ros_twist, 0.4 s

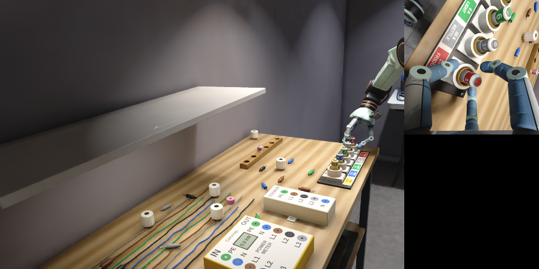R 344 -318 57, 23 60 -77, 95 5 32, 44, tips 0 -32 147, 21 13 145, -28 17 147. Base. Camera 95 958 514, 59 -75 -30, -80 -60 -9

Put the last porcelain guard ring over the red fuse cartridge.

twist: {linear: {x: 0.000, y: 0.000, z: 0.000}, angular: {x: 0.00, y: 0.00, z: 0.00}}
gripper: {position: 0.016}
thumb: {thumb_x: 0.000, thumb_y: 0.020, thumb_z: -0.006}
index: {index_x: -0.026, index_y: -0.015, index_z: -0.010}
middle: {middle_x: 0.031, middle_y: -0.017, middle_z: -0.011}
cmd_vel: {linear: {x: 0.000, y: 0.000}, angular: {z: 0.000}}
